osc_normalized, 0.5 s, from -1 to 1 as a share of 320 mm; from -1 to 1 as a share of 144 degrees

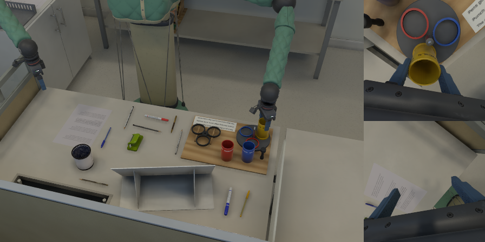R 563 -423 221, 0 0 -100, -78 -63 0, 110. L 588 734 103, 0 0 -100, -91 -42 0, 56. Base. Camera 1947 601 1519, -67 -14 -72, -17 98 -3

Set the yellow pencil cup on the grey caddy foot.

[0.000, 0.000, 0.000, 0.000, 0.000, 0.000, -1.00, 0.000, 0.002, -0.003, -0.001, 0.001, 0.000, -0.35, 0.000, 0.000, 0.000]
